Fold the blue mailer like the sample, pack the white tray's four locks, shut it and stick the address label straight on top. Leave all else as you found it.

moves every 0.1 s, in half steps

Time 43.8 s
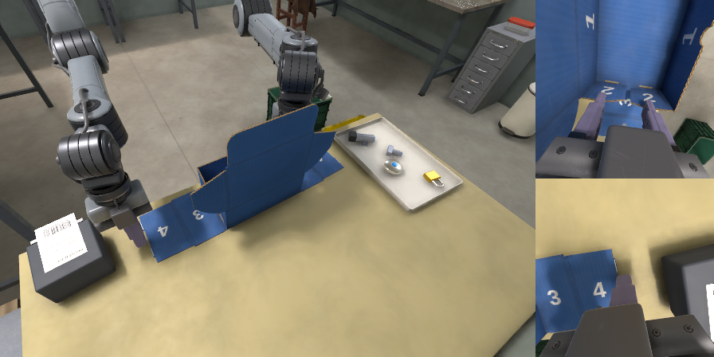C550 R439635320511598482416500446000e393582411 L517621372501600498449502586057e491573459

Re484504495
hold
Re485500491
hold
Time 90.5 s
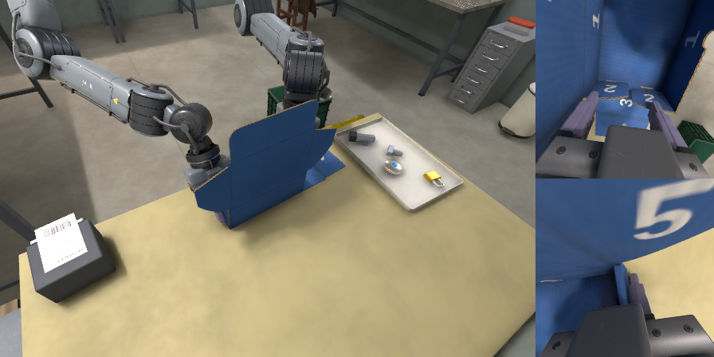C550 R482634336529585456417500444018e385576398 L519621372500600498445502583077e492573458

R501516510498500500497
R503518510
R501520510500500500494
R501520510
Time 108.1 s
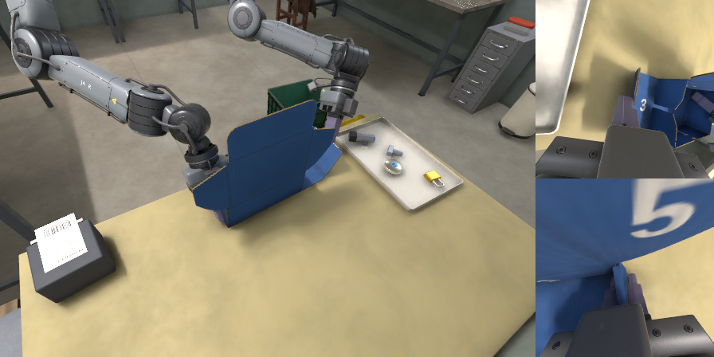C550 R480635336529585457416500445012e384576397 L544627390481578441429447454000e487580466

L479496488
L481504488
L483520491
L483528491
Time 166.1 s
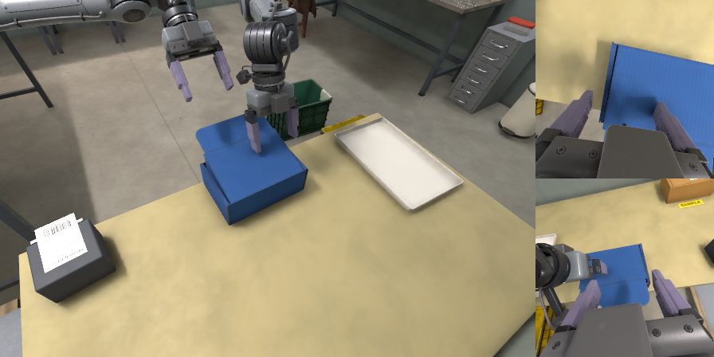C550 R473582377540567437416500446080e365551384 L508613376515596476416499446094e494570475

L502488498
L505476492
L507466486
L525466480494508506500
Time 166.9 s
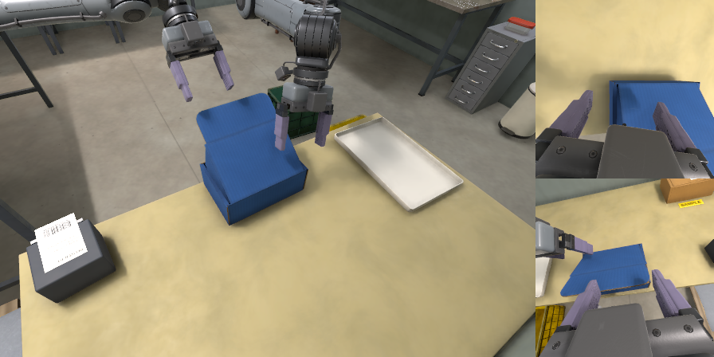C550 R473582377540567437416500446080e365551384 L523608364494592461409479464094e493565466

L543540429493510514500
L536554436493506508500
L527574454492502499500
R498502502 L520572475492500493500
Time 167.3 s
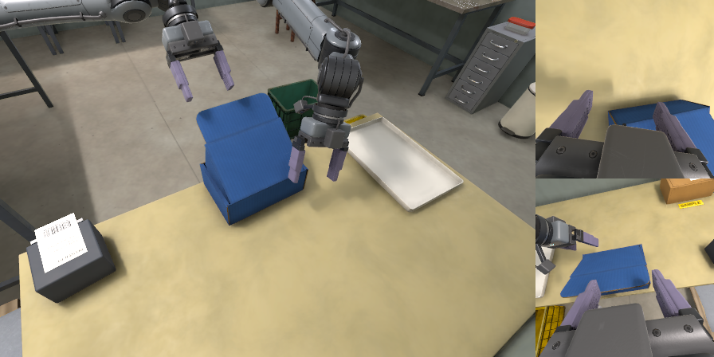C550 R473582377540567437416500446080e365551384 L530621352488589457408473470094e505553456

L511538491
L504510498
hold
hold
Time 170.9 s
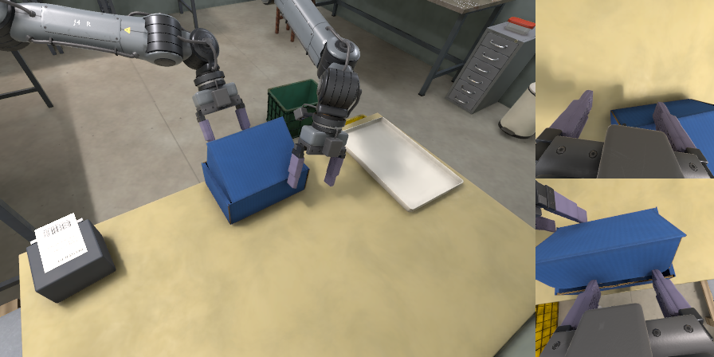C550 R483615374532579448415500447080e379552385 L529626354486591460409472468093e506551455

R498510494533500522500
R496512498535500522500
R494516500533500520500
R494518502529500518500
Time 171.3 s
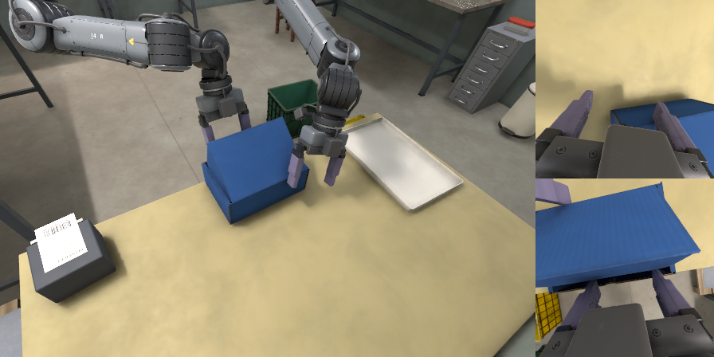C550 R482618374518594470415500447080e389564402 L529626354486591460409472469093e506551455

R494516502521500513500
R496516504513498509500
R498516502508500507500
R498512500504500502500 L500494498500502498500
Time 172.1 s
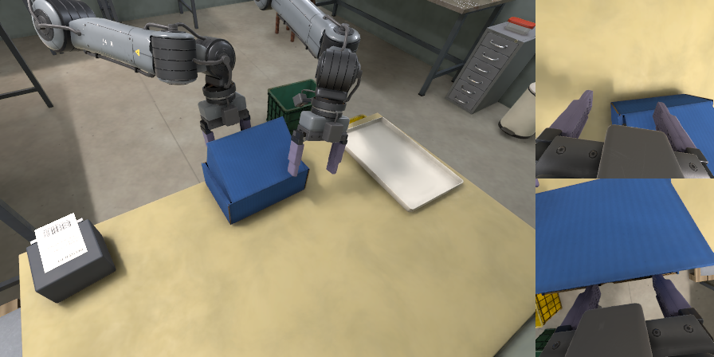C550 R482620374513597479415500447080e397564406 L529618357490591461408476469094e504556459

L475448566515484485500
L475450570517480481500
L473454572520476477500
L476468560515480479500
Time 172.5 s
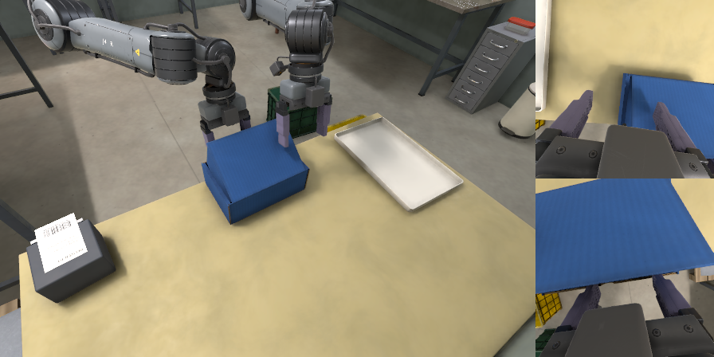C550 R482620374513597479415500447080e397564406 L524606372508596472412494453094e495566469

L485494537509490489500
L493514520
L491524513
L489534517
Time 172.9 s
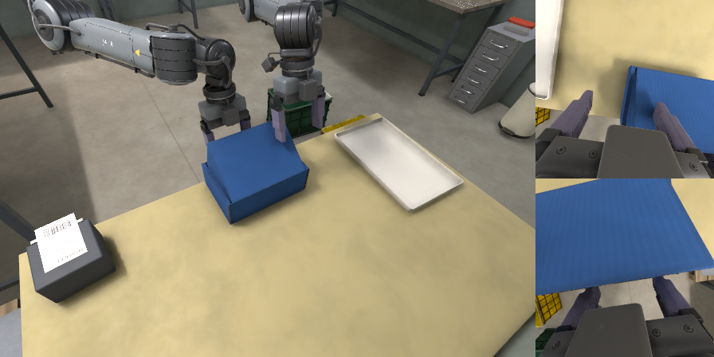C550 R482620374513597479415500447080e396564406 L522605376514596475414499448094e494569474

L489540521
L493530516
L498512506
hold
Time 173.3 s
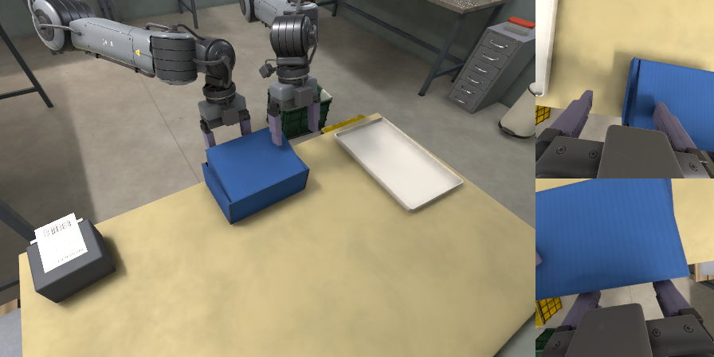C550 R482620374513597479415500447080e397564406 L520611379514596476414500449094e495570477

hold
R502500506 L498506506502498500500
R503492514500500500500 L497508508
R497482522496500498500 L497512508
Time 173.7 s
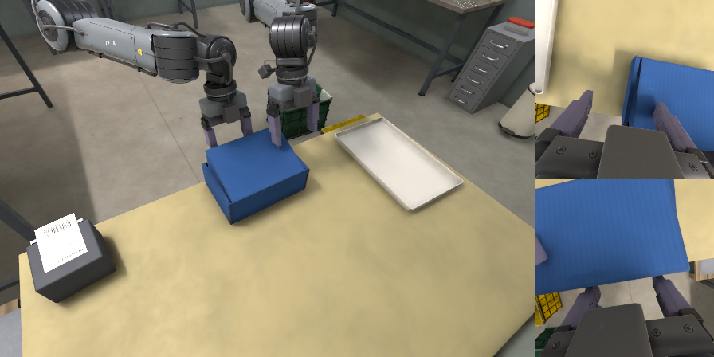C550 R482620376513597480415500447080e397564408 L520611380514596476415500447094e494570477

R484476529490500493500 L498516506
R478474535485500491500 L498522506
R474472532481498491491 L497528508
R462480501477482490500 L498530506
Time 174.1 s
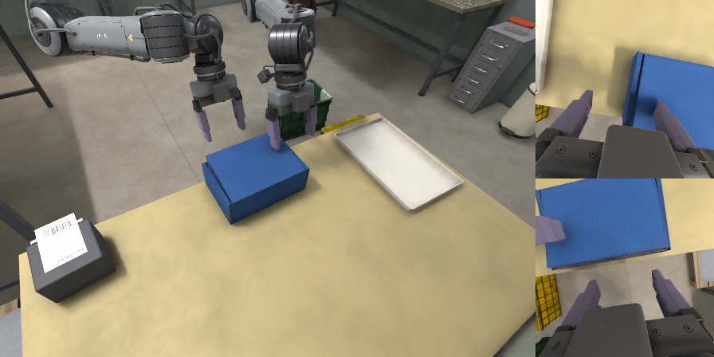C550 R477613383520592468416499445080e389569412 L520616381514596476415500448094e496571479

R448494470472462494483 L498528504
R437502454470454496500 L498522500
R437506456472454496491 L500518500
R437506458472454496500 L500512500
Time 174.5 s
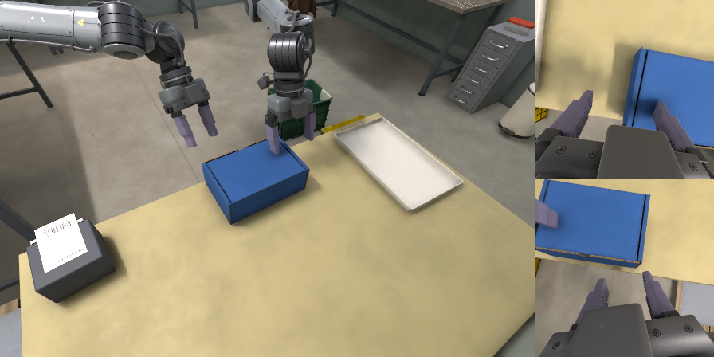C550 R465613375534584458435488425054e363554387 L519620381514596477415500448093e497571480

R439504458472452494492 L500504500500498498500
R437502456472452494500 L500488500
R439500456470454494491 L500470500500502498495
R441500456470454494500 L502466496502510496500
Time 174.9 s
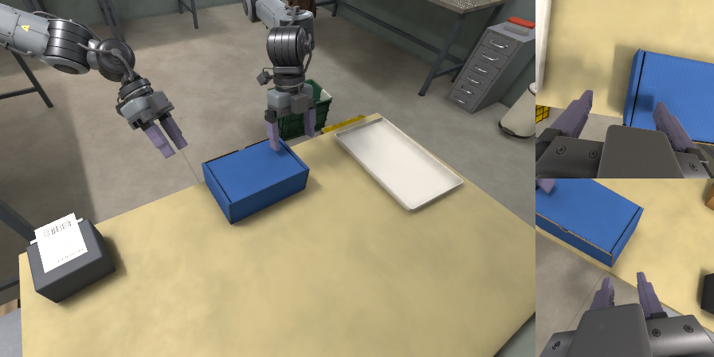C550 R450614365554572457468470410037e342535378 L519616381515596476414501449094e496571480

R439502458470454494492 L506472496504520494483
R439504458468454494500 L508480495505534490500
R437506458468456496497 L506486494505544486471e519488485
R435508457464466498500 L508492495507546486500
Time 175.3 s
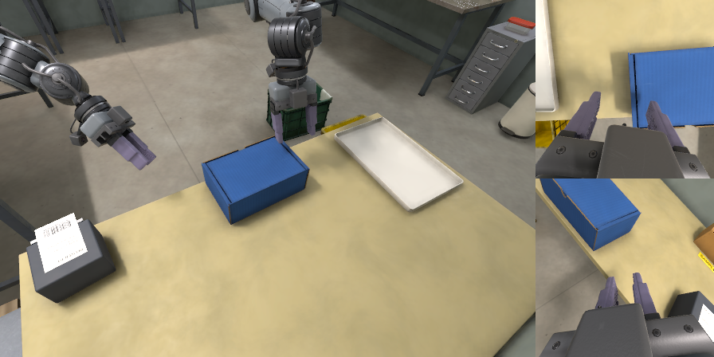C550 R436615356570560462497449414026e328527380 L521612380516596476404510474065e498569477

R433508453456478499500 L511492493507548486482
R429512453450490501500 L508494495507548486500
R427512451448496500500 L506496496507546486489
R425514449446498498500 L508496495507546486500
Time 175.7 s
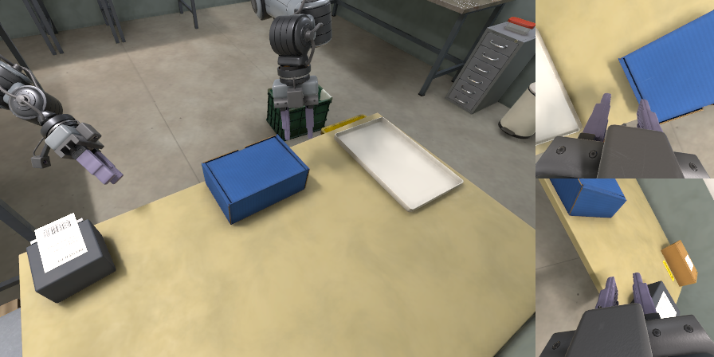C550 R420617345574543448503421439026e322528385 L523610379517595475403521511042e502567475

R425514447444498498500 L509496493507548486488
R425514451444498500500e519546515 L509496493507548486500
R425514451446498500500 L508496495507546486488
R429512451448498498500 L508498495507546486500
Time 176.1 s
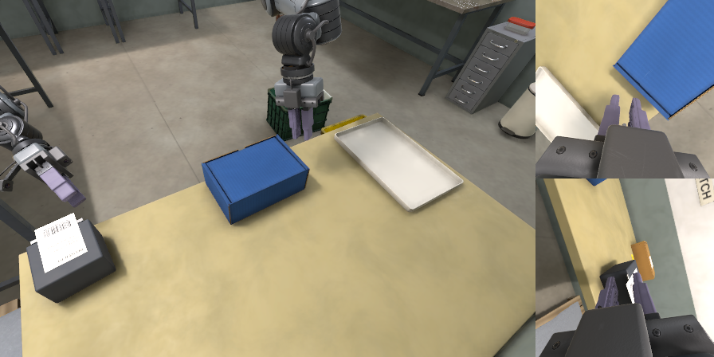C550 R403621333575518437505403477026e325538389 L524610377518595473416529546018e509563473

R433510457452500499500 L506498494505544486490
R456506475468500500500e524558536 L508496495505544488500
R483504491e507526519 L508496495507546488494
L506498494507540488500
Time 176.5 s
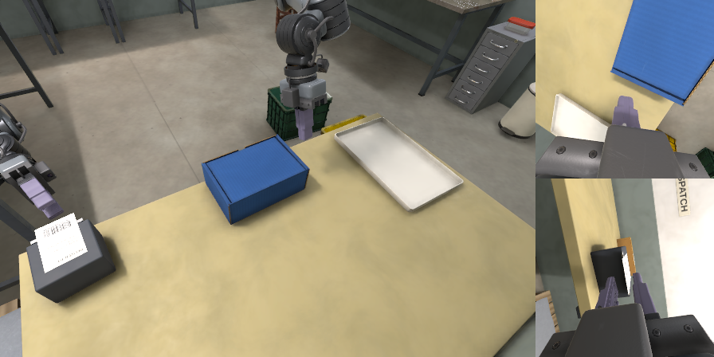C550 R395622329576506435504400497026e330549395 L526609376518594472440533573000e515559472

L504498494505532490500
L502498496502518494500
L502500500500506498500
hold
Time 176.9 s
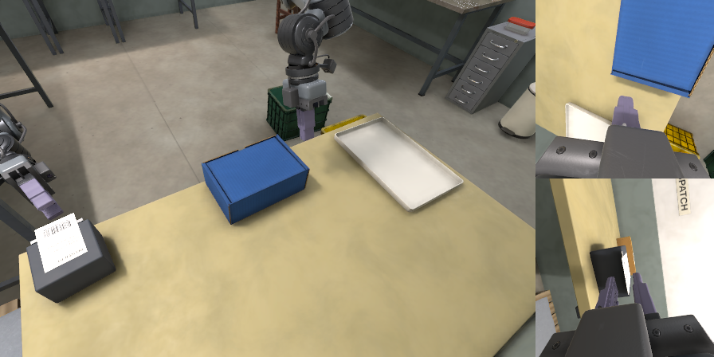C550 R395622329576506435504400496026e330549395 L527609376518594471451534580000e518557472

hold
R509500489
R519502479
R526502474
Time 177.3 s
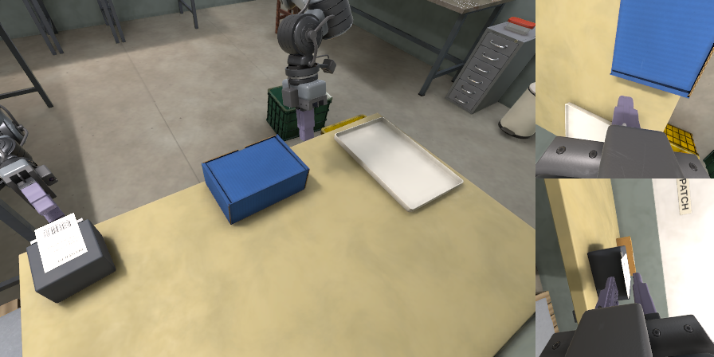C550 R398622326576506435504400496026e331549395 L527609376518594471451534580000e518557472

R524502472
R518502475
R513500481500502500500
R507500490
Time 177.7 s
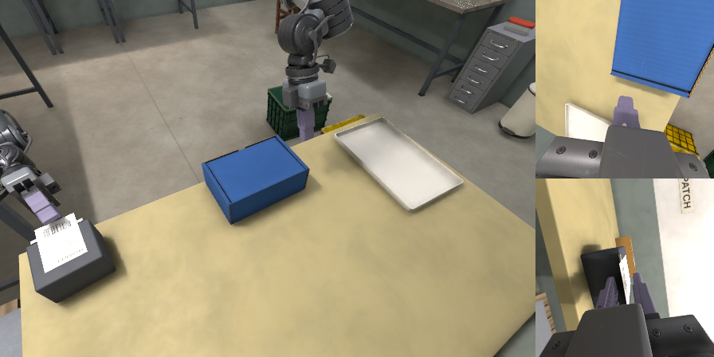C550 R402622321575505435504400496026e335551394 L527609376518594471451534580000e518557472

R502502498500500500500
hold
R500500500500500500474
hold
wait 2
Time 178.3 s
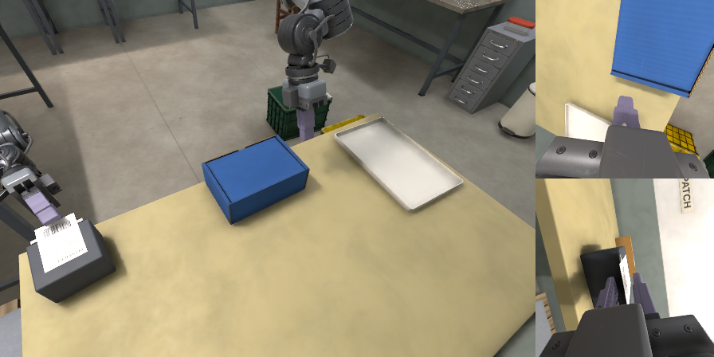C550 R402622321575505435504400496026e336551394 L527609376518594471451534580000e518557472

hold
hold
hold
hold
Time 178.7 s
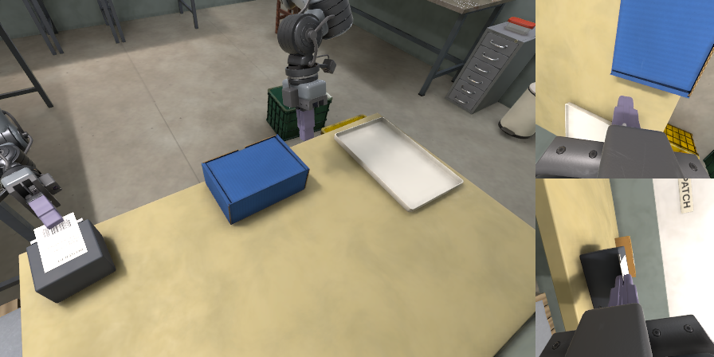C550 R402622321575505435504400496000e336551394 L527609376518594471451534580000e518557472

hold
hold
R498492502502500502500
R496476504504500504500
R493450508508500507500
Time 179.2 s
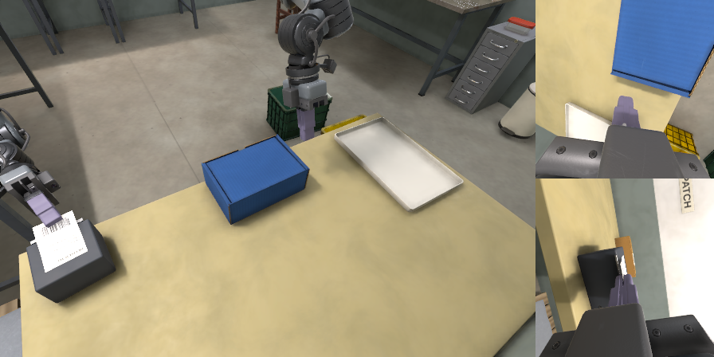C550 R402620321575507435505400495000e332548392 L527609375518594471451534580000e518557472

R497432510510500507500 L498500500
R519438517506500504500
R546456527504500502500
R570478539e507488486
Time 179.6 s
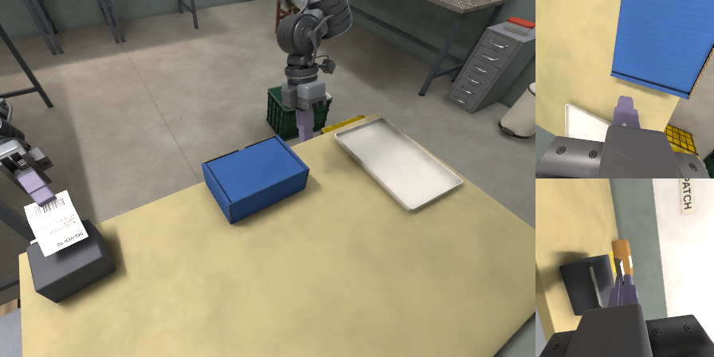C550 R406607325574513435509401490000e322534388 L526609375518594471451534580000e518557472

R581492542500502500500
R587500544
R587502546500502500500
R587500546500502500500
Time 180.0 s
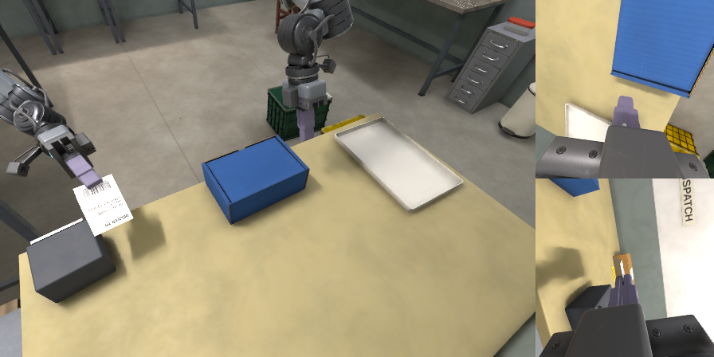C550 R422606334574513434509401490000e329538387 L527609375518594471451534580000e518557472

R587500544500502500500e550534495
R587500544500504500500e554536498
R587500544e556538502
R587502546500502500500e560540506
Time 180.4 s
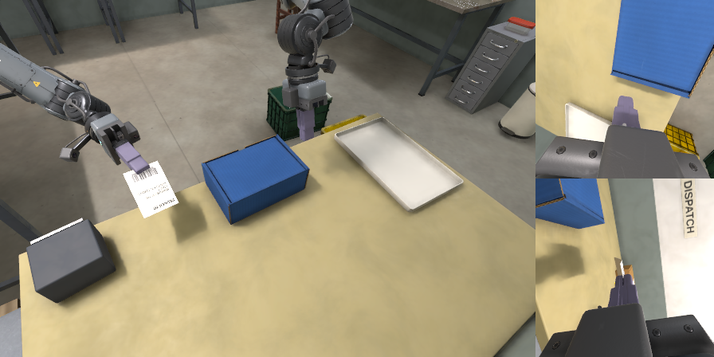C550 R444607345572514432509401489000e341546386 L527609375518594471451534580000e518557472

R587500546500502500500e563540510
R587500546500504500500e567538513
R587500546
R587500546500502500500
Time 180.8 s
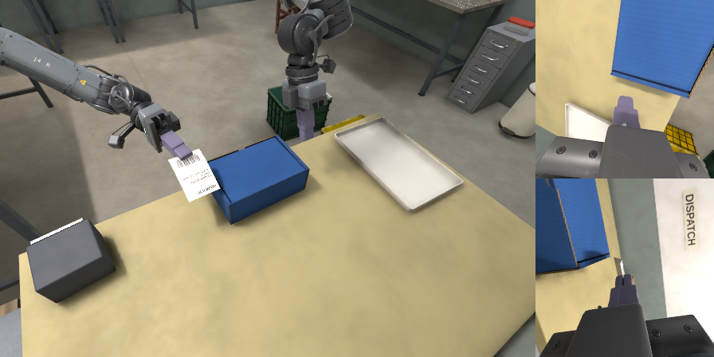C550 R461607354571514431508401489000e356555389 L527609375518594471450534580000e518557472

R587502546500502500500
R587502544500502500500
R583500544500502500500e578524529
R570500537e568516525
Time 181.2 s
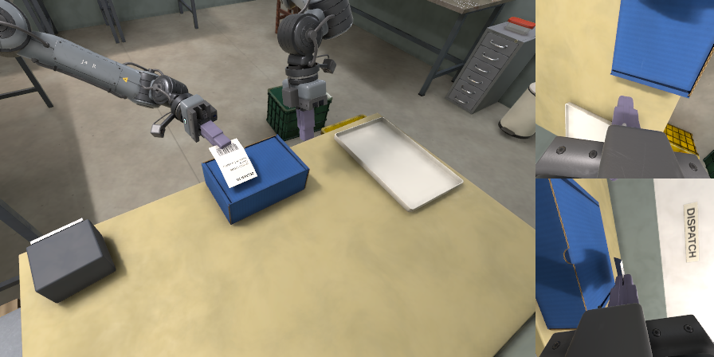C550 R483607365569513429508401489000e372562396 L527609376518594471450534580000e518557472

R554500528500502500500e553514524
R529500516
hold
hold
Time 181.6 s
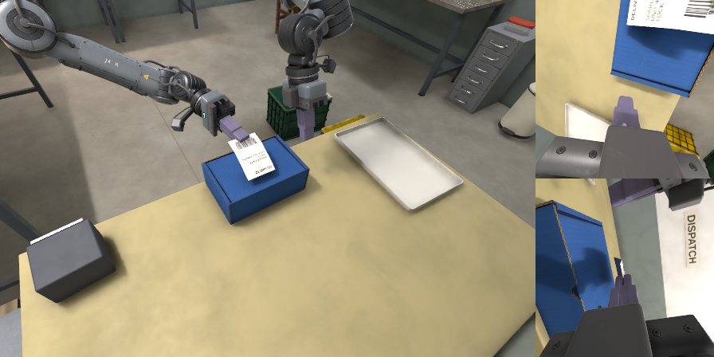C550 R490607369569513428508401489000e380564399 L527609376518594471451534580000e518557472

hold
R500506500 L485500487504500502500
R500514500 L466502474510500505500
R498520498 L451502459512500507500
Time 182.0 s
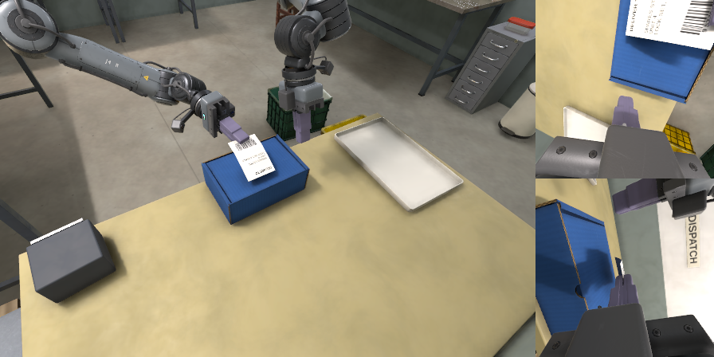C550 R490608369569513429508401489000e380564400 L523609373516595474450531581000e515555467

R498524498 L441502452513500509500
R500526500 L439502450515500509500
R500524500 L437502452515500509500
R500520500 L439512456512500507500
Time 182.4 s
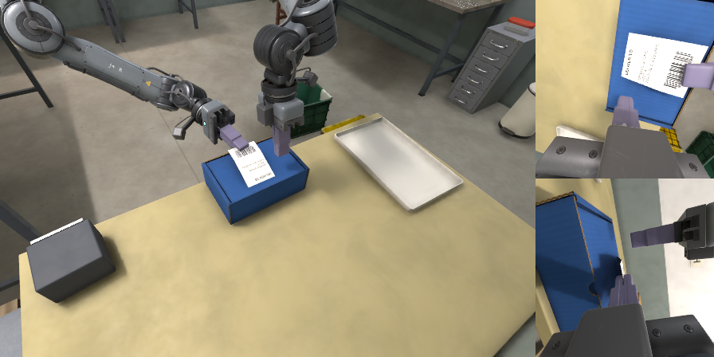C550 R490613369569513429508401489000e381566403 L512610363510598483449520583000e506546450

R498516500 L443524460508500505500
R498510500 L456532471
L467532478
L485528489
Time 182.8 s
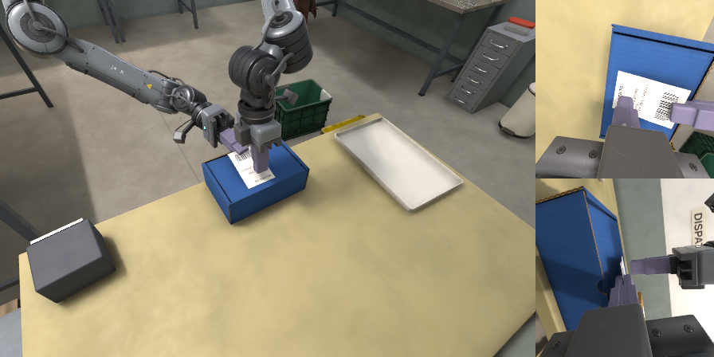C550 R490616369569513429508401489000e382567404 L499616355508599489448514584000e499539442

L496524498
L502518500
L500514500
R500500500 L500512500
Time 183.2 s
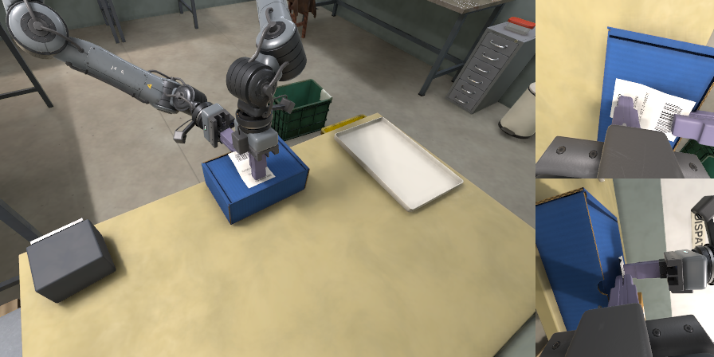C550 R490616369569513429508401489000e382567404 L499620354508599488448514584000e498539441

R500500500500500500512 L500514500
R500498502
hold
R498496504
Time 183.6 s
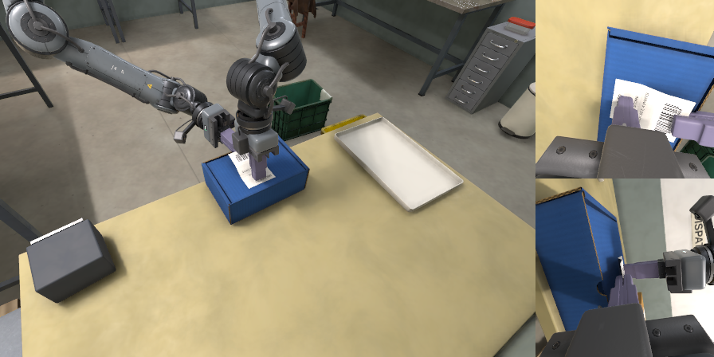C550 R490616369569513429508401489000e382567404 L499620354508599489448514584000e497539441

hold
R498498502
R496498504
R489496513
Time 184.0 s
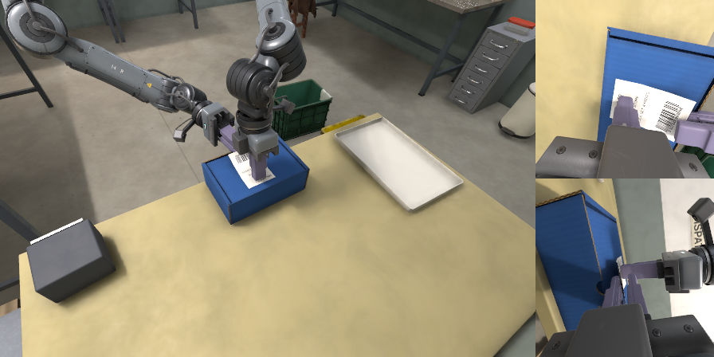C550 R490615370569513429508401489012e381567404 L499620354508599489448514584000e497539441

R484496523
R478498533
R473496542e486504505
R469492550 L498500502
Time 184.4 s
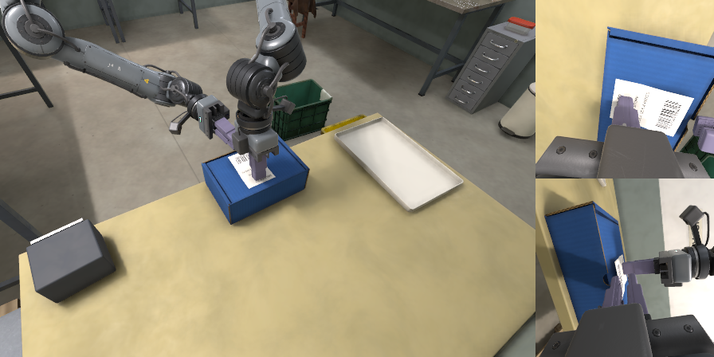C550 R485614377569514429508401489012e378568405 L499620354508599489448514584000e497539441

R464486554e473512518 L496490504
R466482554e460518529 L487482519
R471478548e460518535 L477484537
R484484527e474512524 L470494554
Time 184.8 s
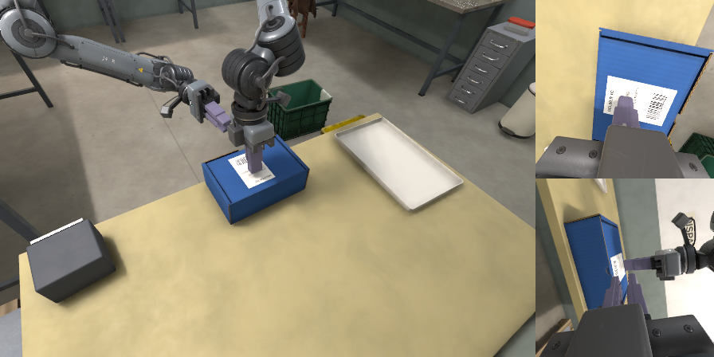C550 R478610388569514429508401489012e370571410 L496617358508599488448514584000e499544445

Re493504510 L466502560
L475512540
R500500500 L489520517
L498522506
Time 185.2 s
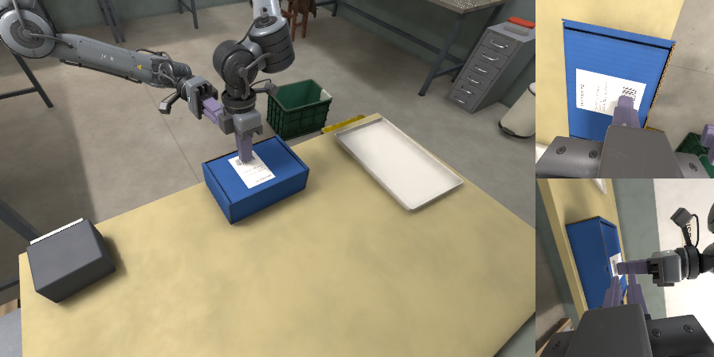C550 R478610389569513429508401489012e369571411 L491619367508599488448514584000e498553453

L500520502
L500512500
hold
hold
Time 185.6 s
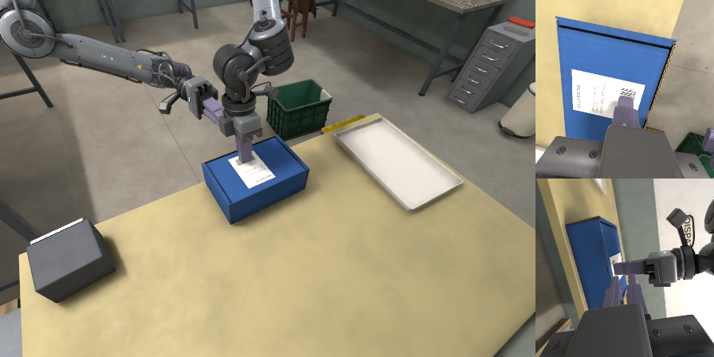C550 R478610389569513429508401489012e369571411 L491620368508599488448514584000e498553453

R492496495500500500511 L502488502
R480490493500500500531e476500498 L508466507498500500524
R471484488e460500501 L533458516492502495500e498528530
R467484486500500500540e454496503 L560466532487500491540e500550558
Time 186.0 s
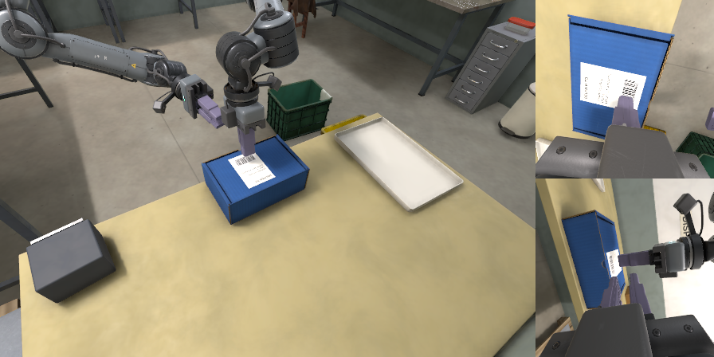C550 R474608387569513429508401489025e364571411 L494614369509599486449517584000e498556456

R467482486500500500538 L577476545485500491540e505556577
R467482488500500500540 L585478546483500489540e514548583
R465480484500500500529 L589478546483500489540e533536580
R467482484500500500526 L585478546483500489540
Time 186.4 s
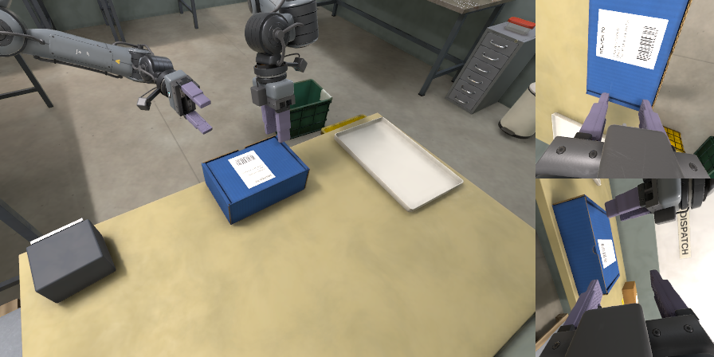C550 R466604384569514429509401489082e355568408 L512609379516595473450531581055e501566473

R473484486 L572482539485500491539
R479488491 L554488528488500493500
R486494495 L529494514
R496498498 L508498505
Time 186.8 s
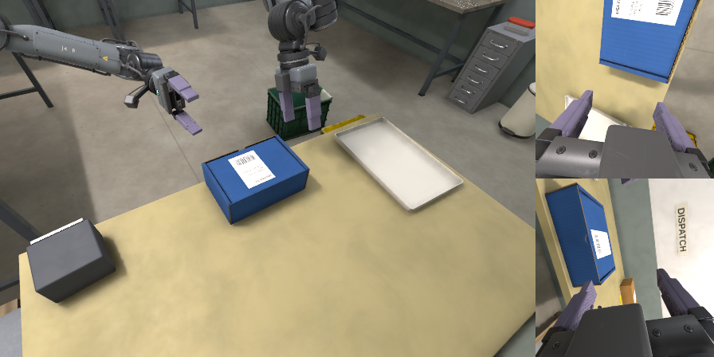C550 R461601382569514429508401489094e350566406 L524606386521591465452541578094e510567484

hold
hold
hold
hold
